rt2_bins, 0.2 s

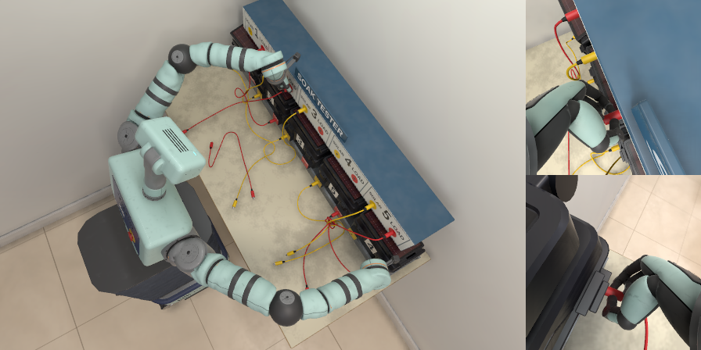R 626 -522 52, 35 51 -79, -11 -81 -57, 1, tips 11 29 89, 16 47 91, 5 38 52. L 670 141 238, 43 -48 -76, 11 -81 57, 0, tips 12 -31 89, 15 -49 91, 6 -37 53. Base. Camera 207 -456 1265, 20 32 -93, 87 -49 2

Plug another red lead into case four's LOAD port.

0 128 129 126 128 128 128 255 128 128 128 128 128 128 128 128 128 128 128 128 128 128 128 255 128 128 128 128 128 128 128 128 128 128 128 128
